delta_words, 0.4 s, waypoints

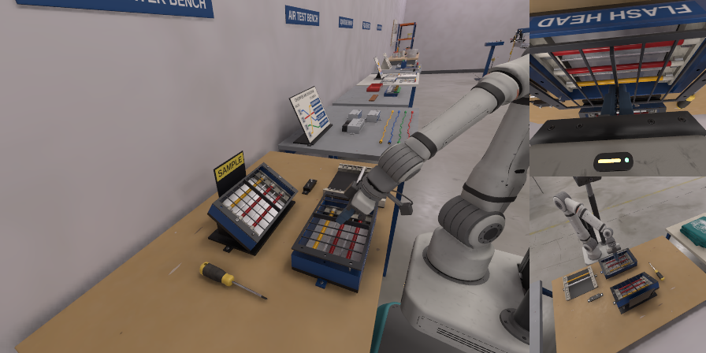R 180 441 562, -46 85 26, -48 1 -87, 4. Base. Camera 532, -4 46 89, 100 8 0

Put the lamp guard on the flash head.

R down 13 tipleft 1 close 3 B500500500
